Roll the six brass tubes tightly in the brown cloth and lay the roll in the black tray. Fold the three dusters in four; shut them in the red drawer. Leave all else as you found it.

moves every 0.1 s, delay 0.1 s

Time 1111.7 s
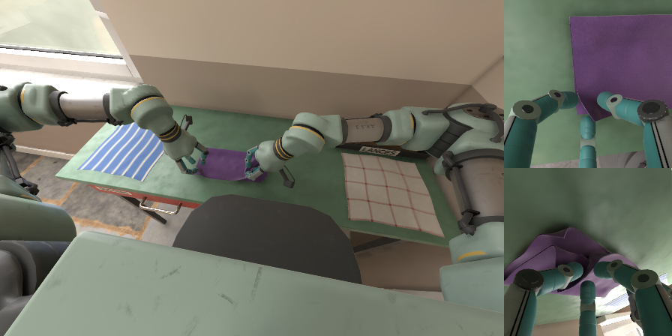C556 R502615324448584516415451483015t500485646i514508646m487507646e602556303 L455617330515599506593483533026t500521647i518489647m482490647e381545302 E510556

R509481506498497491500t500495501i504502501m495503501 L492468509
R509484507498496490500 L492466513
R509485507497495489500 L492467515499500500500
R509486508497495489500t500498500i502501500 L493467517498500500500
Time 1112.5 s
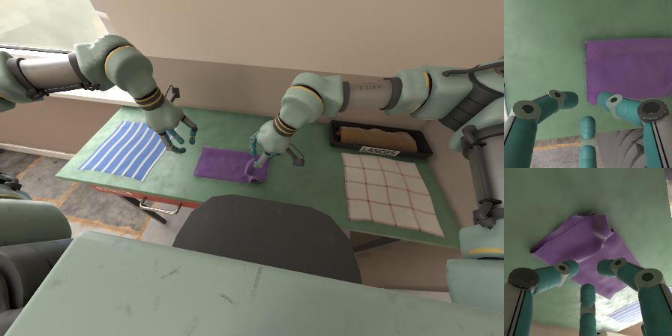C556 R508606328466594508408468477025t500479647i518510647m482510647e596539306 L450598338516599503593484534026t500521647i518489647m482490647e380537300 E510556

R506491505498497493500 L498481515
L499488508
L500493503499500500500
R501498499
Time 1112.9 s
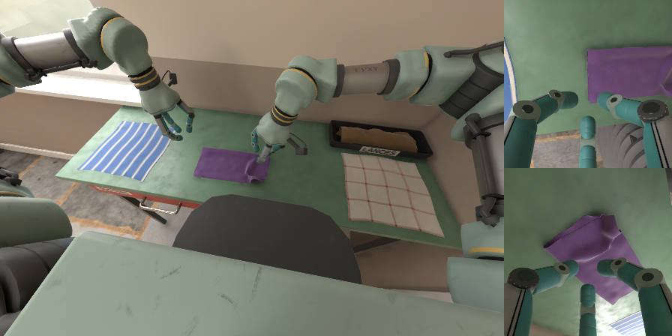C556 R511603330474596504406476474025t500479647i518510647m482510647e592534307 L449592343517598498593485535026t500521647i518489647m482490647e382534302 E510556

hold
hold
R500501497501499501500 L503503498501503499500t500506500i505497500m495497500
R499503495502498502500 L507507496502507497500t500510500i509495500m492495500
R499507491502497503500 L511515494503513495500
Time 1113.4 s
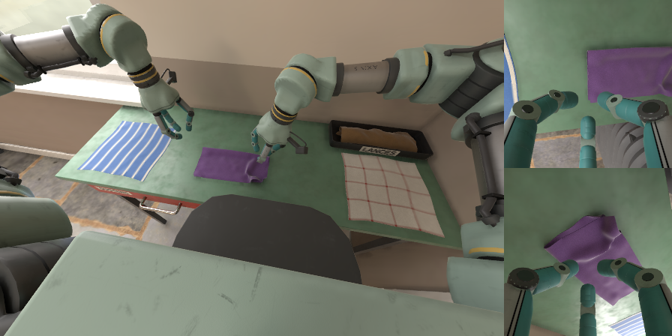C556 R511603330474597504406476474025t500479647i518510647m482510647e592534307 L448591344517598497593485534027t500522647i519489647m481489647e383534302 E510556

R498510489503496505500 L515520493503517494500e499510502
R498512486503496506500 L517524492504519493500
R497512486503495507500 L518525491504520492500
R498512486503495506500e511515497 L518525491505521492500
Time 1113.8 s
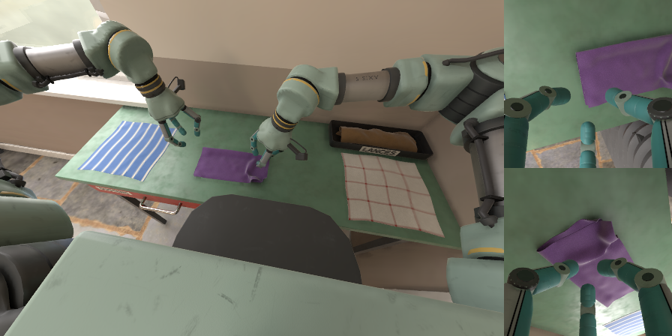C556 R510606327470595506409473469025t500479647i518510647m482510647e594537306 L452597342522597497596479519045t500531647i527485647m474485647e382537303 E510556

R497512486503495506500e510514497 L518525491504521492500
R497512486503495506500 L518526492504519492500
R497512485503495507500 L517527493504517493500
R498512486503495507500 L515529494503513495500
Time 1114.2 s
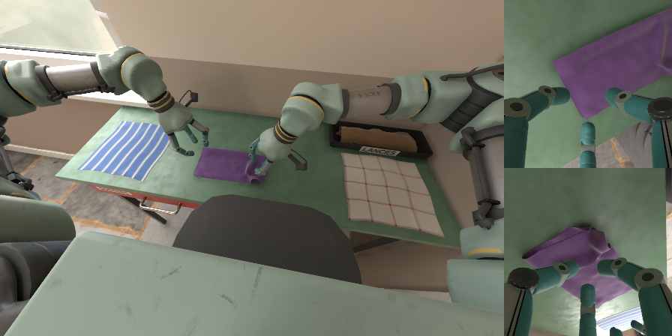C556 R508610323463593507412468464025t500479647i518510647m482510647e598542305 L458605340530595495595470496045t500531647i527484647m474485647e382542303 E510556

R498512486503495507500 L512530495502509497500
R498510488503496506500 L509528496
R498508489502497504500 L507523497
R498504493502498503500 L504514498
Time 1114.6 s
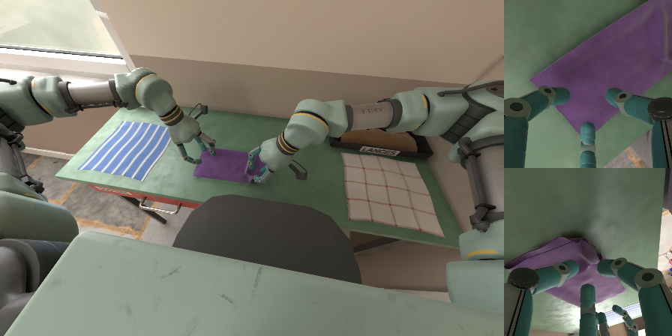C556 R507614319456590508417463458025t500479647i518510647m482510647e601547304 L462615338533594494593466484045t500531647i527484647m474485647e384547305 E510556

hold
hold
R501499499500500500500
hold
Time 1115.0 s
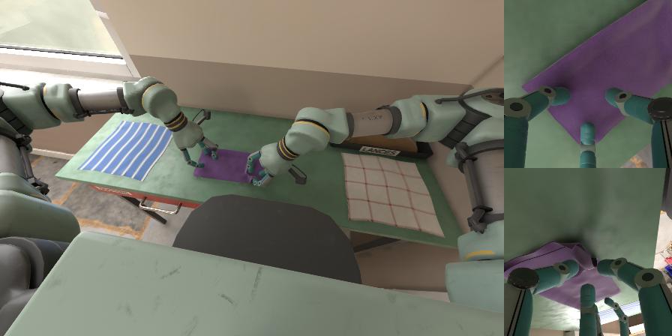C556 R507615318454588508419462456025t500479647i518510647m482510647e602550303 L463619338534594494592466483045t500531647i527484647m474485647e384549306 E510556

R501499499
R501500499 L501499499
R501503499 L501500499
R501506499 L501502499
R501510499 L501503500
R501512499 L501504500
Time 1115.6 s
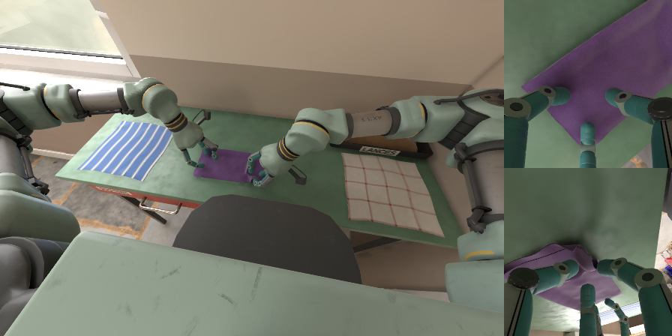C556 R507616318454589508419462456025t500479647i518510647m482510647e602550304 L463619338534594494592466484045t500531647i527484647m474485647e384549306 E510556

R501511499 L501503500
R501508499 L501502499
hold
R501501499
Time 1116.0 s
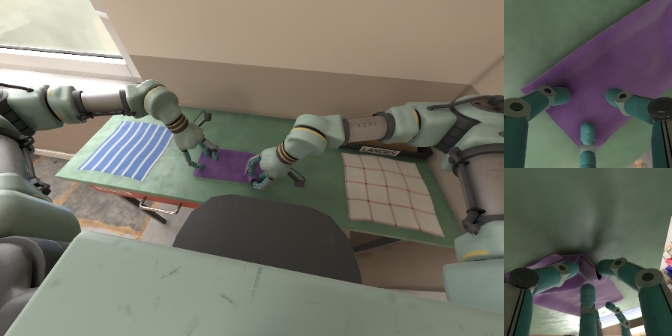C556 R507620318454589508419462456025t500479647i518510647m482510647e602553304 L463621338534594494593466484045t500531647i527484647m474485647e384550306 E510556

Lm499500499
hold
hold
R503499497
R506499496
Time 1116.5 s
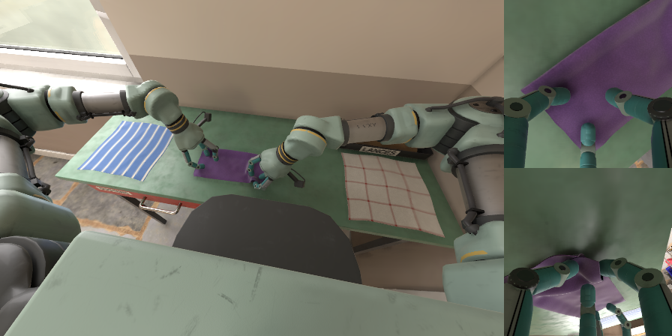C556 R507620318454589508419462456025t500480647i518510647m482510647e602553304 L463621338534594494593466484046t500531647i527485647m473485646e384550306 E510556

R510499493
R513499491e512498493
R514499489e514497492
R515499489
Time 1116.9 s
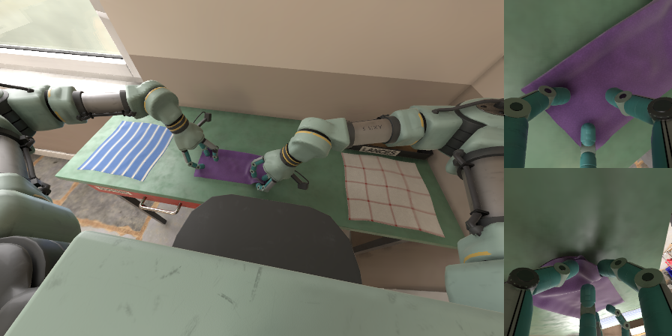C556 R510620316454589508419462456025t500480646i518510647m482510647e604553302 L463621338534594494593466484046t500531647i527485647m473485646e384550306 E510556

R515498489
R515498490
R514494493
R513491496 L500499499
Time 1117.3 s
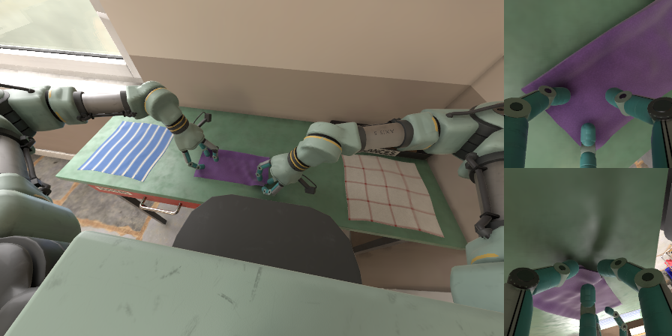C556 R514620313454588508419462456025t500480647i518510647m482510647e609553299 L463621338534594494593466484046t500531647i527485647m473485646e384550307 E510556

R512487499
R512486500
R512485501
R512485501
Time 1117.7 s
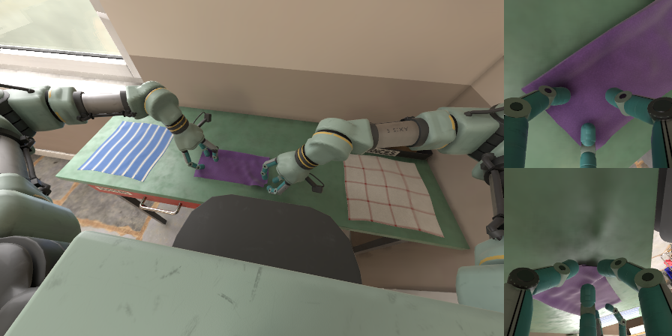C556 R518617313454588508419462456025t500480647i518510647m482510647e612551297 L463621338534594494593466483046t500531647i527485647m473485646e384550306 E510556

R511484501
R511485501 Li500499500
R511485501e509488492
R511485501e509488492
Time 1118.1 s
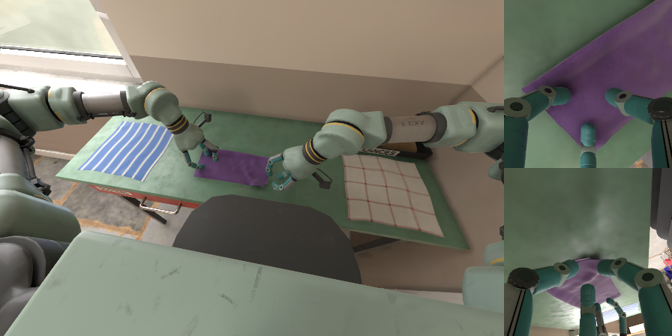C556 R521613314454588508419462456025t500480647i518510647m482510647e615548294 L463621338534594494593466484045t500531647i527485646m473485646e384550306 E510556

R510487501e507489493
R508489501
R505493500
hold
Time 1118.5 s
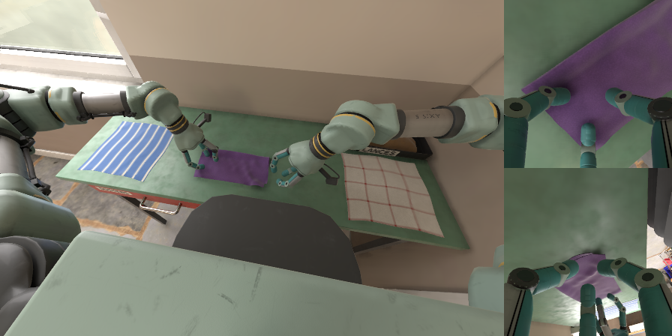C556 R524609314454588508419462456025t500480647i518510647m482510647e618544292 L463621338534594494593466484045t500531647i526485646m473485646e384550306 E510556

hold
hold
L500499499t500496500i497502500m503501500
L500500499t500495500i496502500
L499500499t500495500m503501500
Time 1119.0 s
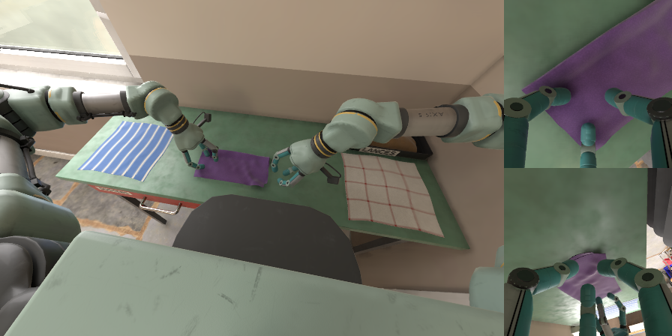C556 R525608314454589508419462456025t500480647i518510647m482510647e618543291 L463621338534594494593466483043t500529647i525485646m474485646e384550306 E510556

L498500499t500495500i496502500m503502500
L498500500t500495500i496502500m503502500
L498500500t500495500m503502500
Lt500495500i496502500m503501500
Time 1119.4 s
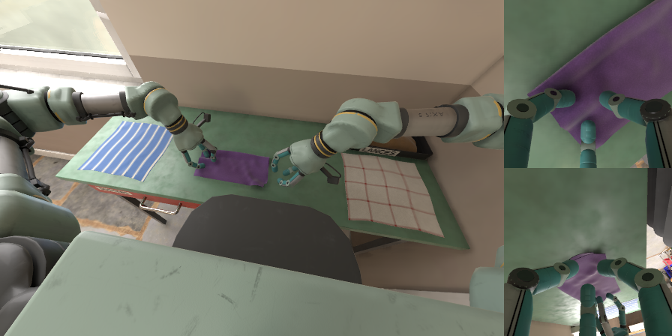C556 R525608314454589508419462456025t500480647i518510647m482510647e618543291 L462622338534594494593466484032t500522647i521488646m477487646e384550306 E510556

L498500499t500495500m503501501
Lt500495500i497502501m503501501
L498500499t500495500i497502500m503501500
Lt500495500i496502500m504502500
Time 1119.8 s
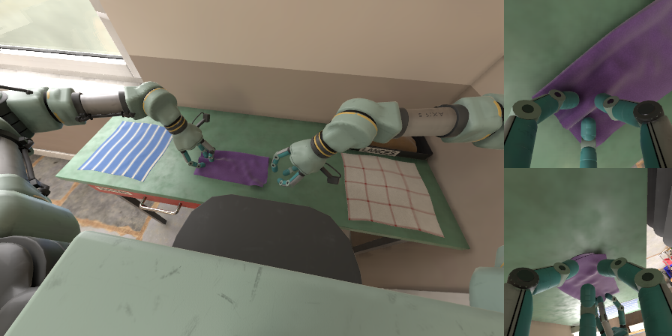C556 R525608314454589508419462456025t500480647i518510647m482510647e618543291 L462622339534594494593466484023t500516647i517491646m481490646e384550306 E510556

L498500499t500495500i495502500m504502500
L498500499t500495500m504501500
L498500499t500495500i496502500m504501500
Lt500495500i496502500m504501500
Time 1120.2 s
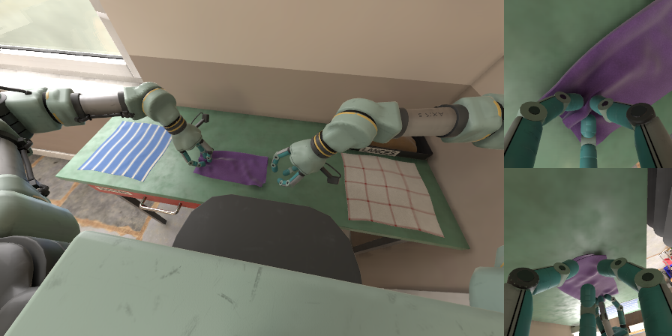C556 R525608315454589508419462456025t500480647i518510647m482510647e618543291 L461622339534594494593466484012t500511647i513493646m485492646e383550305 E510556

L499500500t500495500i496502501m504501501
Lt500494500i495502500m504501500
Lt500494500i494502500m505502500
L500501499t500494499i497500499m506502499
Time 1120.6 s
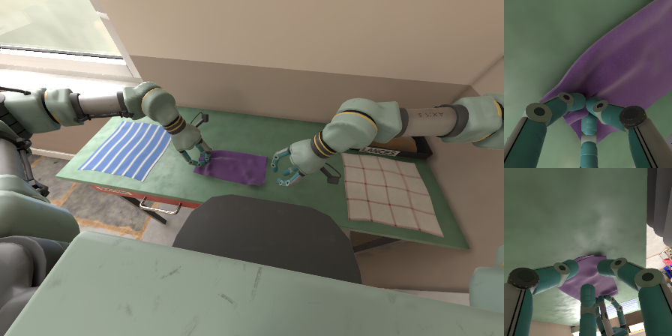C556 R522606321454589508419462456025t500480647i518510647m482510647e616541298 L458619345534594494593466484007t500506648i512495648m486494647e380548311 E510556

Lt500497498m507502499
Lt500498498m508502499
Lt500490495i489506494m511504494
Lt500479487i475513483m524511483
Lt500469478i464519470m535517470
Lt500467475i462521465m538520466
Lt500468476i463521466
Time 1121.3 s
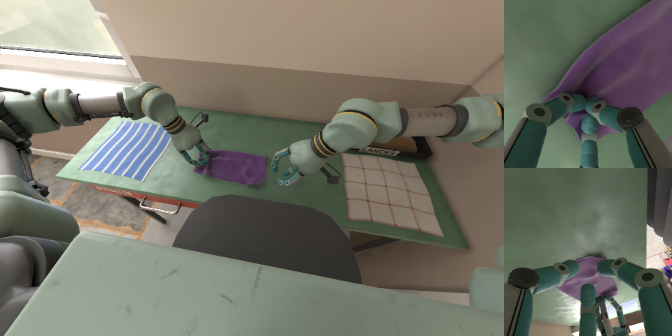C556 R522606321454589508419462456025t500480647i518510647m482510647e616541298 L458620345534594494593466484003t500504647i510495647m488495647e380548311 E510556

hold
L499498499
L496493500
L491487501
L485480502
L479479503501500501500
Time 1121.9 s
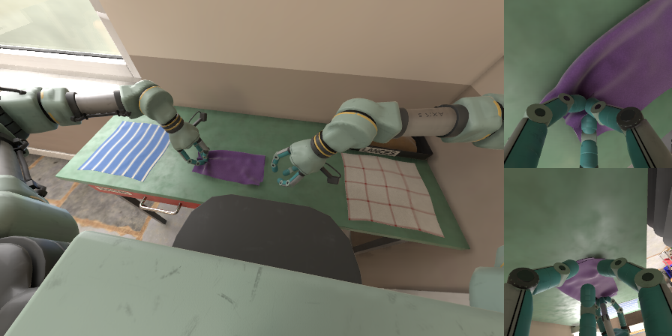C556 R525608315454589508419462456025t500480647i518510647m482510647e618543291 L459620339534594494593466484003t500504647i510495647m488495647e382550304 E510556

L474481504501500502500m537520467
L469487504
L466490505500500503500
L465493505500500503500
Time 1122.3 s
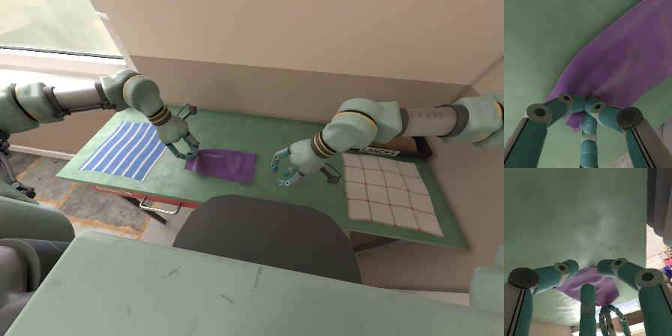C556 R522606320454589508419462456025t500480647i518510647m482510647e616541298 L448613346532594495593467484003t500504647i510495647m488495647e376545305 E510556

L465493505501500504500
L465494505501500504500e492494488
L465493505501500504500
L467494504500500504500
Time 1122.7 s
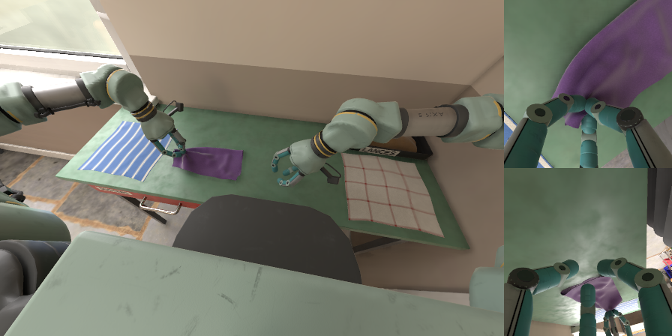C556 R525608315454589508419462456025t500480647i518510647m482510647e618543291 L439613342529596495594471483003t500504647i510495647m488495647e375546295 E510556

L473494503
L481496502500500502500
hold
L496498500
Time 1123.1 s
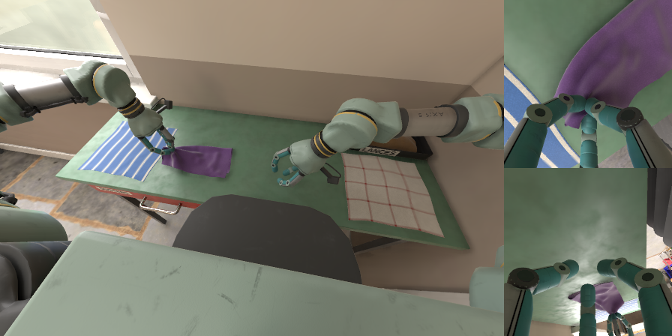C556 R522606321454589508419462456025t500480647i518510647m482510647e616541298 L428610349526596495595473484003t500504647i510495647m488495647e370543297 E510556

hold
hold
hold
R503498499500499499500 L503493499501500503500
R507497499500498498500 L506486499502500506500
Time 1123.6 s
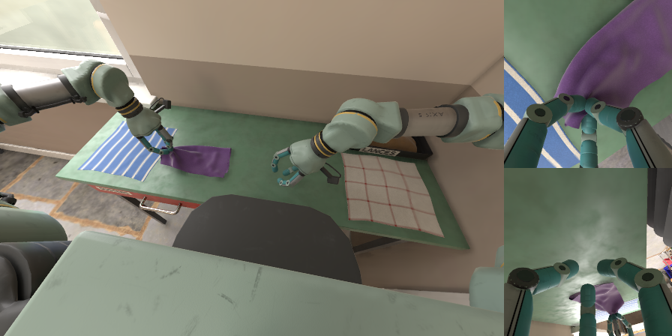C556 R522606320454589508419462456025t500480647i518510647m482510647e616541298 L427610349526596495595474484003t500504647i510495647m488495647e370543296 E510556

R512495500500496495500 L510477499502500510500
R516494500501494494500 L514471498502500513500
R518494500501493492500 L517468497503500515500
R519494500501493492500 L520469497503500516500
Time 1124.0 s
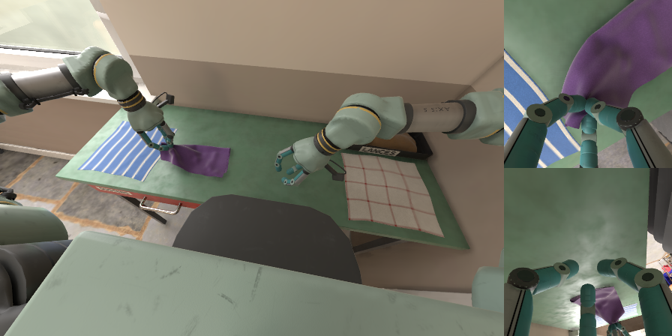C556 R526605321458591506419466452025t500480647i518510647m482510647e616539297 L430604349516599497597484483003t500504647i510495647m488495647e372540299 E510556

R519493500500493492500 L522472496503500516500
R519493501500493492500 L524476496503500517500
R520493501500493492500 L526480495503500518500
R520494501501493492500 L528484496503500518500
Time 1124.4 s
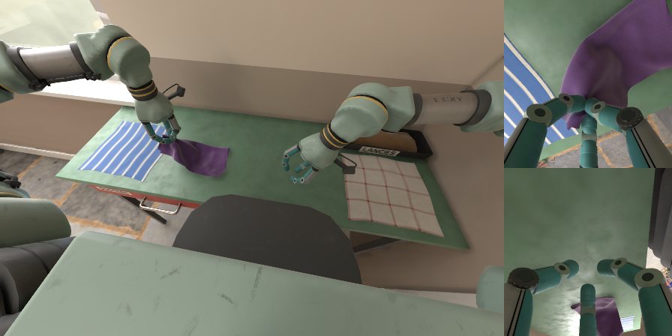C556 R532603321466594504420473446025t500480647i518510647m482510647e617534296 L436595349498600501599502483003t500504647i510494647m488495647e378532306 E510556

R519493500501493492500 L530488495503500519500
R519494500500493491500 L531491495503500518500
R519493500500493491500 L531495495503500519500
R519494500500493491500 L531499495503500518500
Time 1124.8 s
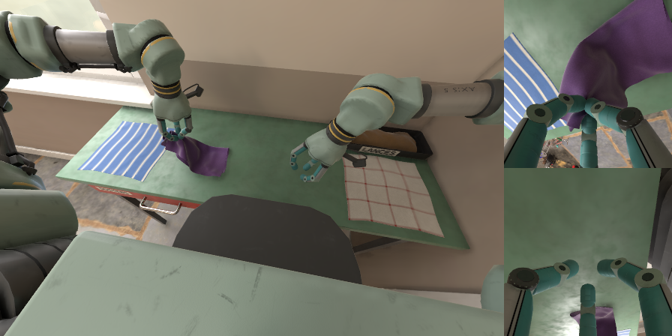C556 R541604315474597502422480440025t500480647i518510647m482510647e619532288 L447594342478598504596522483002t500504647i510494647m488495647e394527311 E510556

R519493500501492492500 L531504495504500519500
R519494500501492492500 L531509495504500518500
R519493500501493492500 L530515495504500518500i469517471
R518493500500493491500 L530518495503500517500
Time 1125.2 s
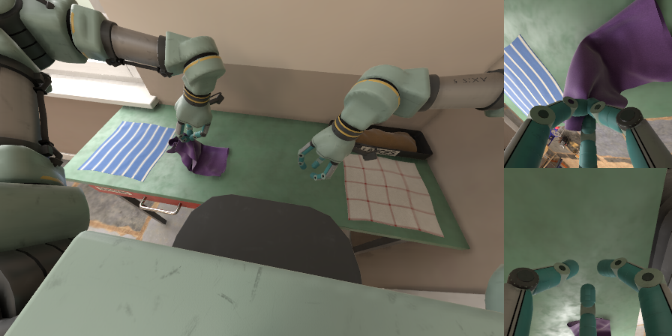C556 R547603316483598501426488434025t500480647i518510647m482510647e619528287 L456596341459591507590541484000t500504647i504497644m489494647e412522321 E510556

R518493500500493491500 L529522495503500517500
R518494500500493491500 L528523495503500516500i470519471
R518493501501493492500e496485497 L526526495503501515500
R518494501501493492500 L523526496503501513500
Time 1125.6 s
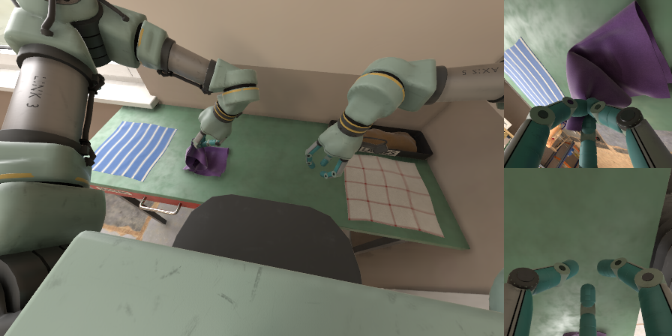C556 R549601318492600500431494428025t500480647i518510647m482510647e615524289 L461603342443582510580558486000t500504647i504496644m489494647e429523331 E510556

R516494500501494493500 L519524496502500510500
R512495499500495494500 L514520497502500508500
R507496499 L509512498
L504506498
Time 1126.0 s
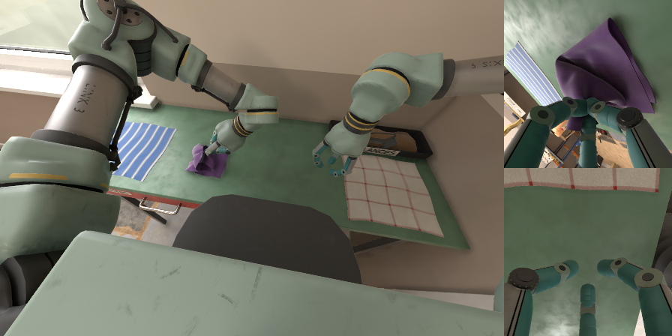C556 R554600319499600500435500424025t500480647i518510647m482510647e614520287 L466610341434574512573567487000t500504647i504496644m489494647e444529334 E510556

hold
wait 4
R499499500
R498499500 L498499500
hold
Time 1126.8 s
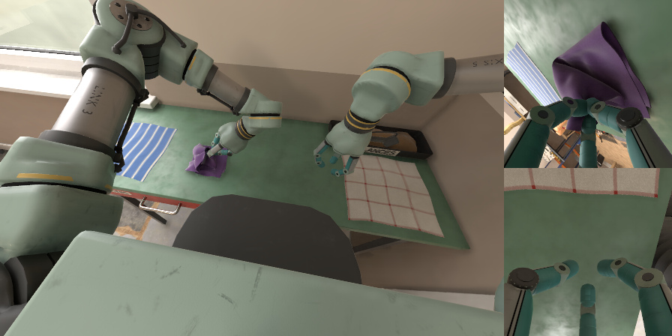C556 R555599319500600500436500423025t500480647i518510647m482510647e614519287 L467611341433573512572568487000t500504647i504496644m489494647e447530334 E510556

hold
hold
L499499499
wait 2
L495497500499500497500
L489495500499500494500
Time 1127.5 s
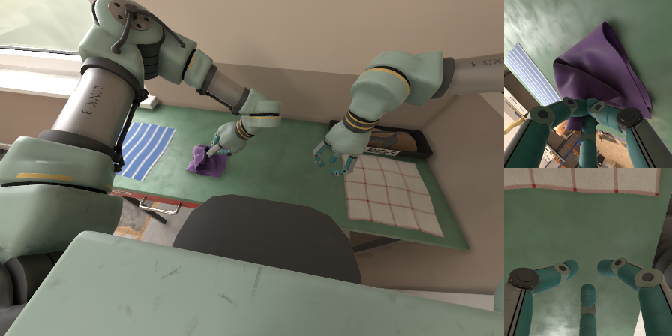C556 R554599319500600500436500423025t500480647i518510647m482510647e614519287 L467611341433573512572568487000t500504647i504496644m489494647e447530334 E510556

L481492502498500489500
L475490503497500485500
L471489504497500483500
L470489504497500481500
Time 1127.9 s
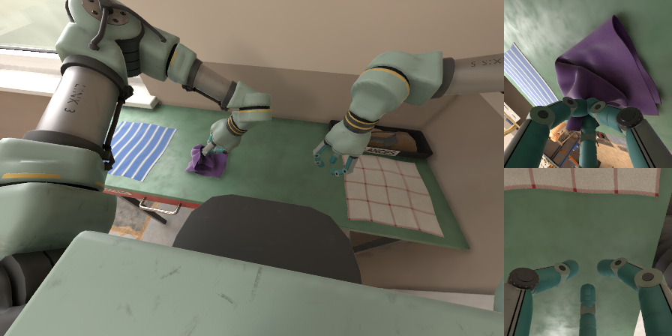C556 R554599319500600500436500423025t500480647i518510647m482510647e613519287 L463610342440579511578561486000t500504647i504496644m489494647e436529333 E510556

L470489504497500481500
L469491504497500481500
L469493503497500481500
L468496503497500481500
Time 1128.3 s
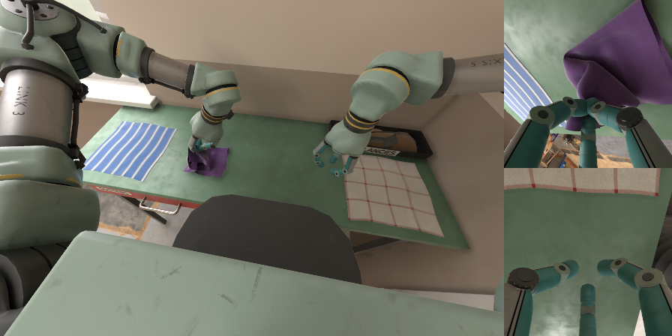C556 R558599317500600500436500423025t500480647i518510647m482510647e617519285 L458607341457590508589543484000t500504647i504496644m489494647e418528326 E510556

L468498503497500481500
L467500504497500481500
L467502504497500482500
L467503504497500482500
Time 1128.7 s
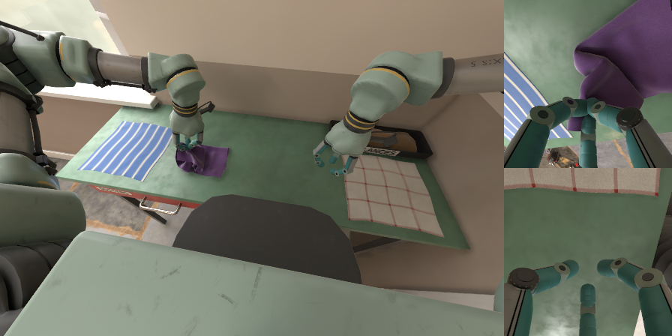C556 R558599317500600500436500423025t500480647i518510647m482510647e618519285 L449606342477597505596524483000t500504647i504496644m489494647e398532316 E510556

L468505503497500482500
L469507503497500482500
L470509503497500483500
L470511503497500483500
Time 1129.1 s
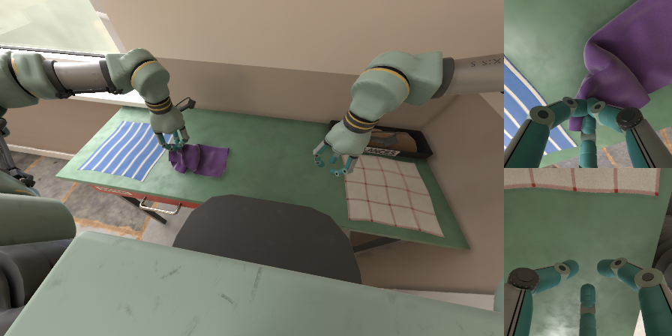C556 R558599317500600500436500423025t500480647i518510647m482510647e618519285 L439608344497600501598504482000t500504647i504496644m489494647e383538304 E510556

L471513502497500484500
L472513502498499484500
L476512501498499487500
L481510501499500490500
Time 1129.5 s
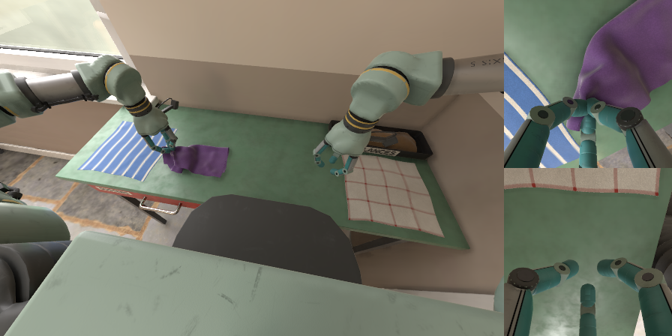C556 R558599317500600500436500423025t500480647i518510647m482510647e618519285 L431612345515599497597485482000t500504647i504496644m489494647e375544294 E510556

L489506501499500494500
L495502500
hold
L500498499
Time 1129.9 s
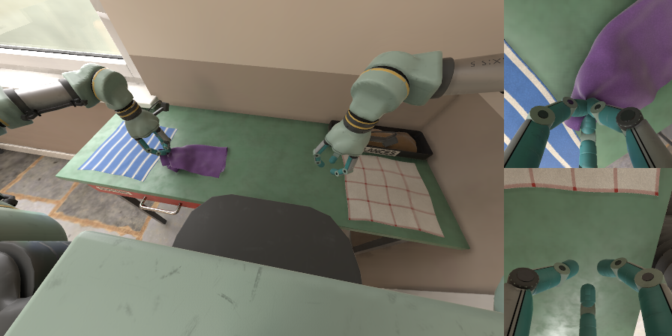C556 R556597323500600500436500423025t500480647i518510647m482510647e615517291 L423613351524597496596476483000t500504647i504496644m489494647e369544296 E510556

hold
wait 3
L502498499
L503498498
hold
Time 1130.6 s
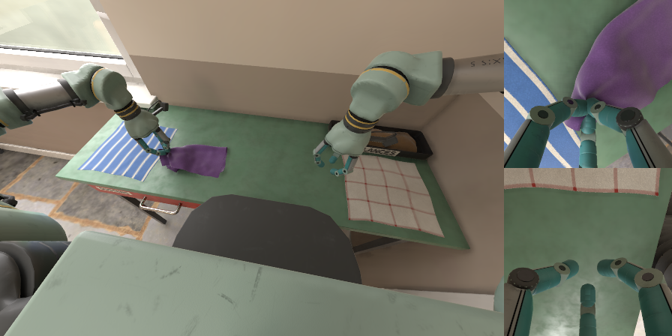C556 R556597323500600500436500423025t500480647i518510647m482510647e615517291 L423613351524597496596476484000t500504647i504496644m489494647e369544296 E510556

hold
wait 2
L500500499
L499502500
L497505500
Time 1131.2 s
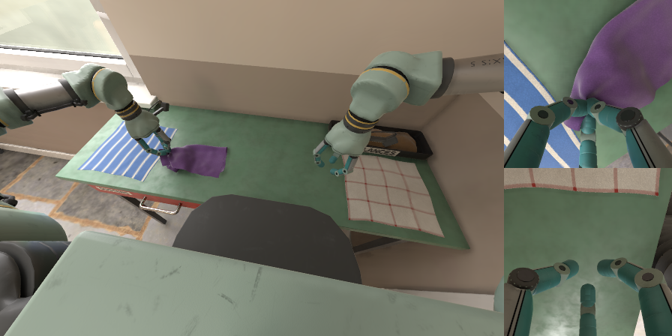C556 R556597323500600500436500423025t500480647i518510647m482510647e615517291 L423613351524597496596476484000t500504647i504496644m489494647e369544296 E510556

L496507500
L496507499
L497506499
hold
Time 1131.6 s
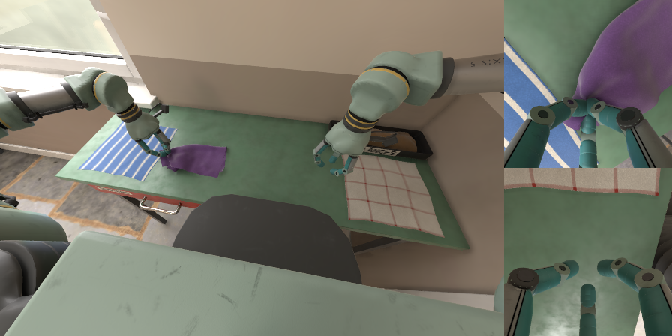C556 R558599317500600500436500423025t500480647i518510647m482510647e618519285 L425618345524597496596476483000t500504647i504496644m489494647e372547290 E510556

hold
hold
hold
R492500501500500501500t500492500i507504500m493504500 Lt500473479i473517475m533519471
R482501503t500489500i509505500m491505500 Lt500492492i490507491m517509487
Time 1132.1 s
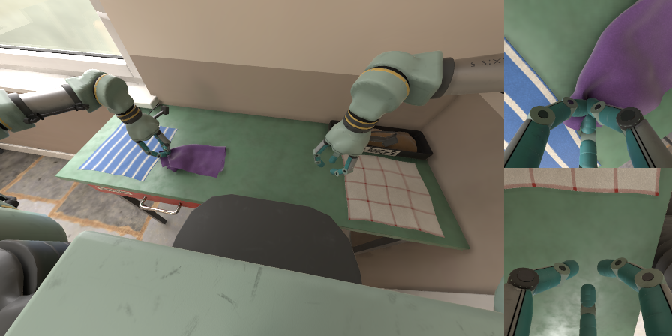C556 R556597323500600500436500423025t500479647i518510647m482510647e615517291 L422616351524597496596476484000t500504647i504496644m489494647e369545295 E510556

R468503507501500503500t500491500m492505500 L500499499t500518500i512495501m495497498
R457504510501500504500 Lt500523501i520489503m487492500
R449505512501500505500 Lt500524500i522486504m483489502
R446506513501500506500 L500498499t500512500i515491503m488492502
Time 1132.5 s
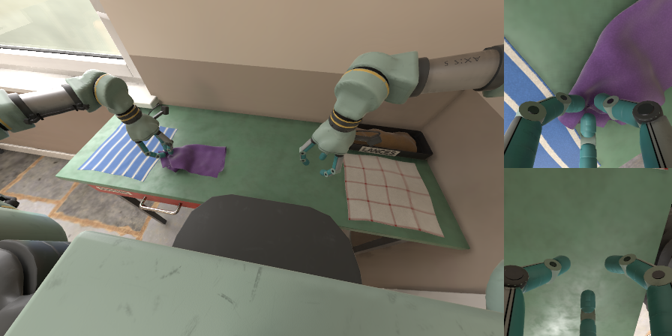C556 R546598325497600501436499423045t500469647i526515647m474515647e610518296 L421616351524597496596476484023t500521647i516491645m483491645e369545295 E510556

R445506513501500506500 L500494499t500503499i505497500m495497500
R445506513501500506500 L499489499
R445506513502500506500e460511526 L499483498m501501500
R445506513501500506500 L498479496502500499500i499500500
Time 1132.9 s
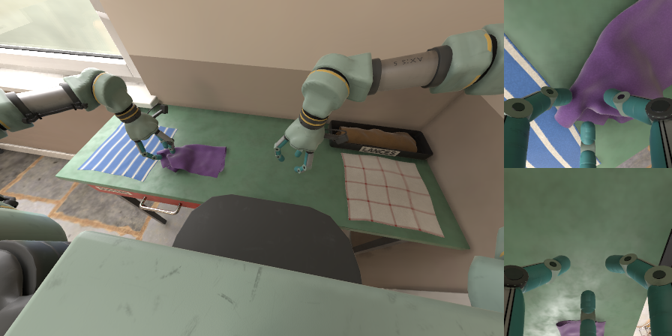C556 R531603324492600501436496423045t500469647i527515647m473515647e602524299 L424617345524597496596476483041t500528646i525486646m475486646e372547290 E510556

R445506513502500506500 L499480491504499499500
R446506513501500506500 L501482486506499498500
R445506512502500506500 L502485481507498498500
R446506512501500506500 L503486478509498498500
